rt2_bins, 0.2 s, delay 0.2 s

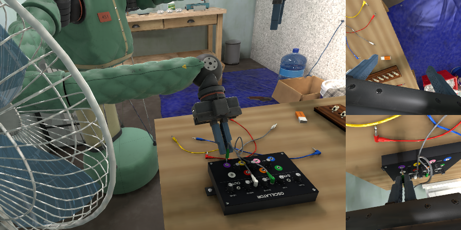R 866 -455 72, 45 -53 -72, 76 65 0, 7. L 900 -23 295, 0 0 -100, 0 100 0, 110. Camera 969 -866 409, -44 75 -50, 88 47 -7

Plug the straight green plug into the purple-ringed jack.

0 128 128 125 130 128 128 255 128 128 128 128 128 128 0
